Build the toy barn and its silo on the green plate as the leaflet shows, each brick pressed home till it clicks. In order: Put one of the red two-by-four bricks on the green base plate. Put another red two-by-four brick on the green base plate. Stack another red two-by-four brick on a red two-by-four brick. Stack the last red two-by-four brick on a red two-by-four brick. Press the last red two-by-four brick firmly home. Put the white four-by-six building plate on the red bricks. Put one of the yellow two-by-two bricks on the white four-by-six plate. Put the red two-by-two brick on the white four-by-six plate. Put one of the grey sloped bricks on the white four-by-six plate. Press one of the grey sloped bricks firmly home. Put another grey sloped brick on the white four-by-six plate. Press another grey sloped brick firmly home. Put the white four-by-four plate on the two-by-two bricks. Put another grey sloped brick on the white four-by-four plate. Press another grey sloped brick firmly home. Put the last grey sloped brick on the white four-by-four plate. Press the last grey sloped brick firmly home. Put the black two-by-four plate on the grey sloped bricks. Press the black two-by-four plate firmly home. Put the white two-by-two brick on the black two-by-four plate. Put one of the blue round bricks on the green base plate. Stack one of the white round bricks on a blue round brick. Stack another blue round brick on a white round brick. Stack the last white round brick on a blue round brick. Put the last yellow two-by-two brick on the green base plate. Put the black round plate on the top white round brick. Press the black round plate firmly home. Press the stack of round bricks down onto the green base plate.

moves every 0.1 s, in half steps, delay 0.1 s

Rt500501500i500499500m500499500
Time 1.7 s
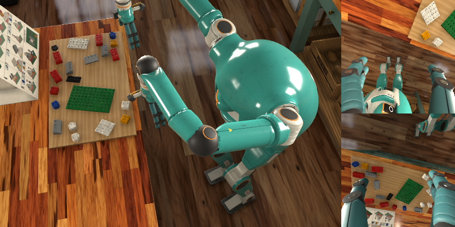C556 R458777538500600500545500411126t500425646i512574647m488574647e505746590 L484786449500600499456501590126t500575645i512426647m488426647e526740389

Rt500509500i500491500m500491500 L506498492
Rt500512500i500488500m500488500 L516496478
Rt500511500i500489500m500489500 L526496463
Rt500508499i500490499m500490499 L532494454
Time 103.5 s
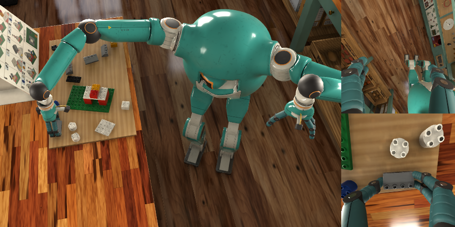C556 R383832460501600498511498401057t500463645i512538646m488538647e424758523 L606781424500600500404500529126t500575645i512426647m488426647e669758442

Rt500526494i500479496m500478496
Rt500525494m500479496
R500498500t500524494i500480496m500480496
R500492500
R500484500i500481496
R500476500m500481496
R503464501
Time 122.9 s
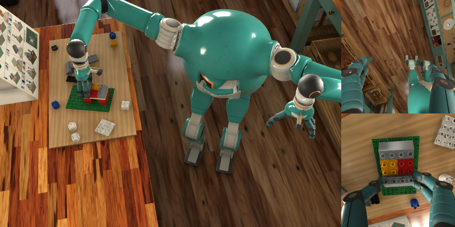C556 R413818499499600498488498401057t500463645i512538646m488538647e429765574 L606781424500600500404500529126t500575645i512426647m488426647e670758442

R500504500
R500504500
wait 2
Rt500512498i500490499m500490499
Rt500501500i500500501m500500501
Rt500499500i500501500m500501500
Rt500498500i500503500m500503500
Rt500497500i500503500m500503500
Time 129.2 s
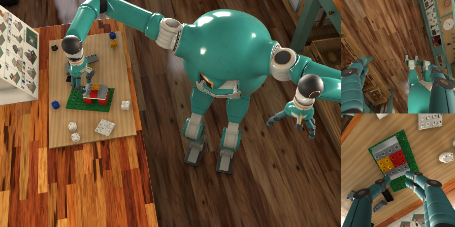C556 R411811500500600500453500412033t500474648i512524649m488524649e428763572 L606781424500600500404500529126t500575645i512426647m488426647e669758442

Ri500529494m500526494
Rt500488496i500514496
Rm500506498
hold
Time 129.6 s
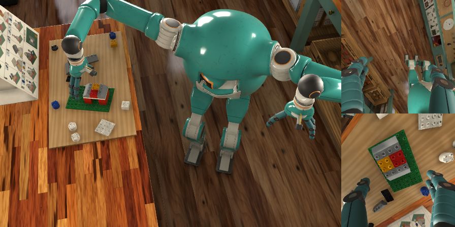C556 R411811500500600500453500412126t500427646i512572647m488571647e428763572 L606781424500600500404500529126t500575645i512426647m488426647e669758442

R501498497
R503498495
R505496490t500509500i500491500m500491500
R509496482500498500500t500512500i500488500m500488500
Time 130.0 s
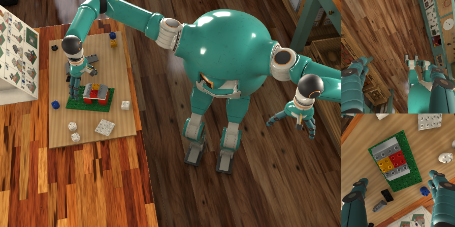C556 R411811499500600500453500412126t500425646i512574646m488574647e428763572 L606781424500600500404500529126t500575645i512426647m488426647e669758442

R514496472t500511500i500488500m500489500
R518498465500498500500t500508499i500489499m500489499
R520498458500498500500t500507500i500489500m500489500
R525500452500498500500t500506500i500488500m500489500
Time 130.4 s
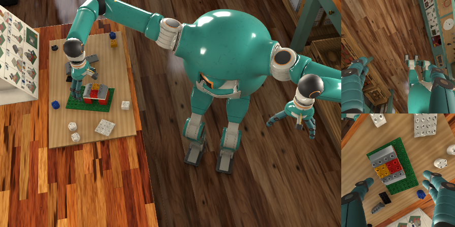C556 R414810494500600500454500411105t500438646i512559647m488560647e426762567 L606781424500600500404500529126t500575645i512426647m488426647e669758442

R528502447500498500500t500506500i500488499m500488500
R530504442500496500500t500507500i500488495m500488496
R530504442t500508500i500488490m500488492
R530506442500496500500t500509499i500494493m500492491
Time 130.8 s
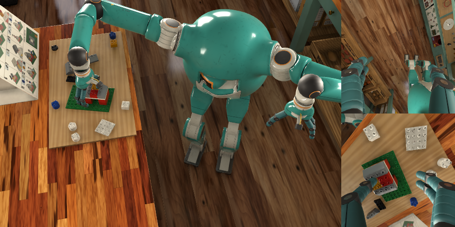C556 R420811483500600500455500410082t500446646i512544645m488545646e424760557 L606781424500600500404500529126t500575645i512426647m488426647e669758442

R529510445t500509496i500496493m500496493
R529514445t500509493i500497494m500496493
R528516447498498501500t500508491
R523520453500496500500
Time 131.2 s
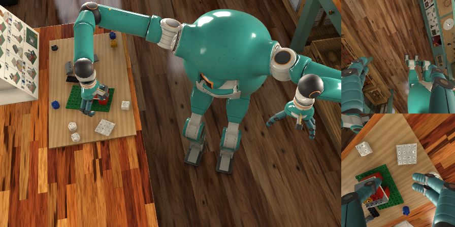C556 R427813471500600501457500410061t500457642i512535635m488535636e422757545 L606781424500600500404500529126t500575645i512426647m488426647e669758442

R519522461t500504494
R517524467t500503495
R514526477497498499500t500503501i500497500m500497500
R507526483t500499502i500499500m500501500
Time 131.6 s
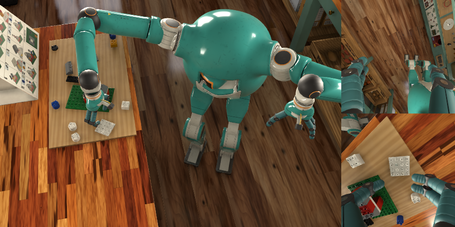C556 R431817462500600501459501409052t500464633i512534633m488533633e422756536 L606781424500600500404500529126t500575645i512426647m488426647e669758442

R503526491t500501500i500499500m500499500
R501522497t500500497i500501500m500501500
R502516499m500501500
R500510500
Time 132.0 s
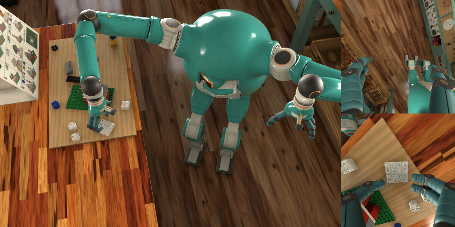C556 R432823460500600500460500409050t500465633i512533633m488533633e423756534 L606781424500600500404500529126t500575645i512426647m488426647e669758442

R500506500
R500504500
hold
R500502500
